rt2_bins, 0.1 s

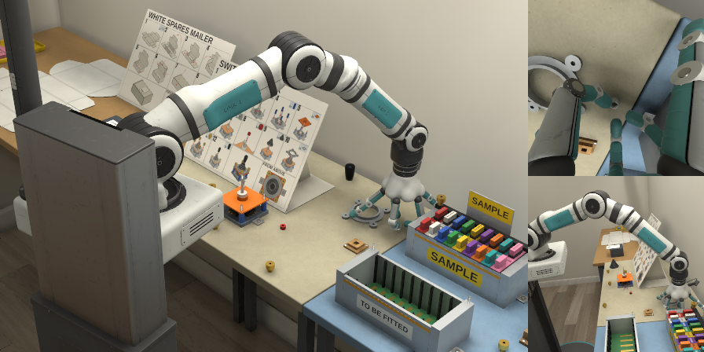R 655 -271 823, -1 0 -100, -70 -71 0, 29, tips 0 -22 133, 113 -37 129, 13 18 133, -13 18 133, -111 -36 131. Base. Camera -980 -1042 2034, 69 50 -52, 59 -81 0

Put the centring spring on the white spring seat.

0 128 129 128 128 128 128 209 128 128 128 128 128 128 128 128 128 128 128 128 128 128 128 128 128 128
